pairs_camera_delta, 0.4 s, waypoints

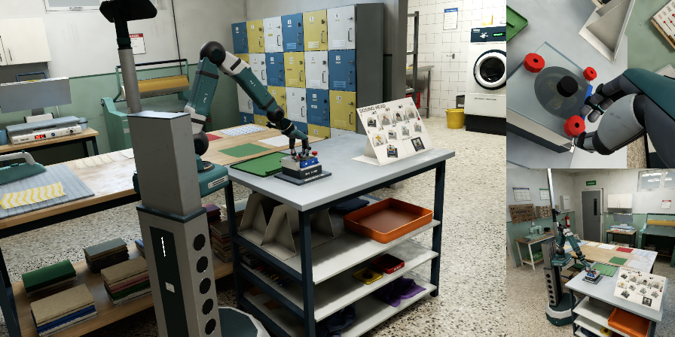R 206 -56 1854, 8 95 29, 91 -19 37, 23, tips 11 26 125, 24 64 125, 6 65 126. Base. Camera 624, -8 -95 -29

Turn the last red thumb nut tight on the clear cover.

position x=-29 y=-4 z=+22 rotation rx=+0.1 ry=-3.6 rz=-1.1 grip=-2 thumb thumb_x=+6 thumb_y=+4 thumb_z=+0 index index_x=+0 index_y=+1 index_z=+1 middle middle_x=+0 middle_y=+0 middle_z=+0 | base forward=+0 left=+0 turn_left=+0.0
